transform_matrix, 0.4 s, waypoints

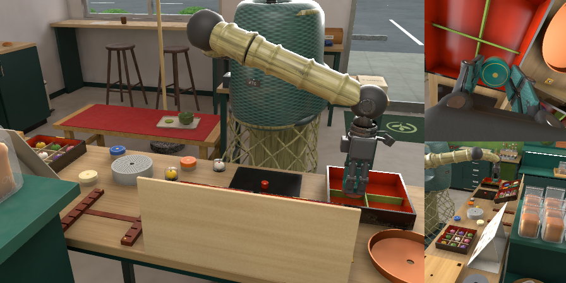R 522 453 936, 0 0 -100, 96 27 0, 55. Base. Camera 1460 552 1460, -78 -46 -42, -50 87 -1
matrix: -0.274 0.962 -0.002 0.522 0.962 0.274 -0.003 0.453 -0.002 -0.003 -1.000 0.936; gripper: 0.055
base: 0.000 0.000 0.000

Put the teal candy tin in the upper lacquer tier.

matrix: -0.273 0.962 -0.003 0.524 0.962 0.273 -0.001 0.450 0.000 -0.003 -1.000 0.934; gripper: 0.050
